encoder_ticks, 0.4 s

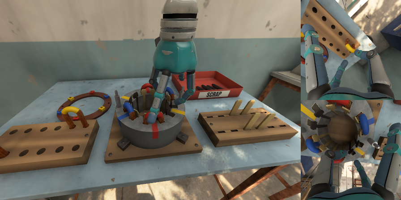R joints 81 30 -78 104 -97 85 29, 385 -46 977, 1 0 -100, -49 -87 0, 26, tips 0 -20 123, 96 0 108, 0 20 123, -90 0 114. L joints 65 95 -75 139 -92 73 -115, 292 353 1003, -1 0 -100, -100 -10 1, 26, tips 0 20 123, 94 0 111, 0 -20 123, -94 0 110. Torso joints 518. Base. Head 0 36. Camera 164 0 1128, 81 0 -58, 0 -100 0
2969,2394,1161,3232,941,3010,2378,26,0,-20,123,96,0,108,0,20,123,-90,0,114,2790,3131,1193,3630,1006,2875,736,26,0,20,123,94,0,111,0,-20,123,-94,0,110,518,0,0,2048,2048,2453

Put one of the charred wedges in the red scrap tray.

2954,2385,1148,3219,928,2999,2369,26,0,-20,123,96,0,109,0,19,123,-94,0,110,2790,3131,1193,3630,1006,2875,736,26,0,20,123,97,0,108,0,-20,123,-97,0,107,518,0,0,2048,2047,2453
